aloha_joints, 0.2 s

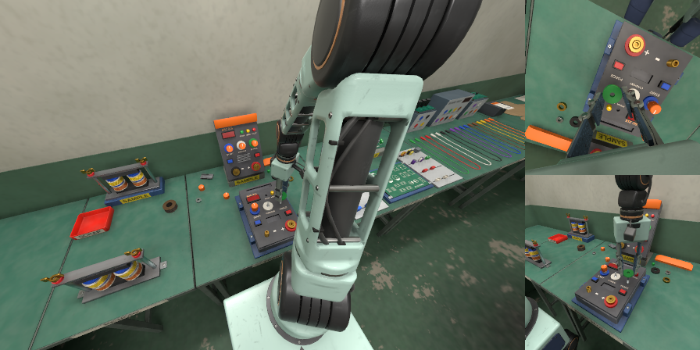R joints 31 14 11 127 -4 39 -53, 369 -129 128, -1 0 -100, -60 80 0, 40. Torso joints 324. Base. Camera -6 105 681, 64 -26 -72, -37 -93 0
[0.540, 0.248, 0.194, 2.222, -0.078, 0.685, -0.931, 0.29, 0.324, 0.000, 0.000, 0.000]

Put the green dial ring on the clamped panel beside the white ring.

[0.539, 0.259, 0.193, 2.226, -0.078, 0.672, -0.931, 0.18, 0.324, 0.000, 0.000, 0.000]
